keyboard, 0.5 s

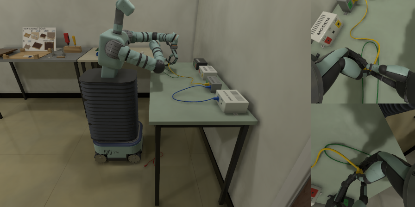R 111 454 1482, 90 41 13, -43 87 22, 10, tips 13 27 104, 20 50 105, 6 49 105. L 126 447 1487, -54 84 1, -76 -50 43, 8, tips 13 -27 104, 19 -48 105, 4 -47 105. Base. Camera 1343, 0 50 87, 100 0 0

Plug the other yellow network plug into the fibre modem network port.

R> x10 L> z2 thumb 1 17 6 index 0 -8 2 middle 0 -10 5
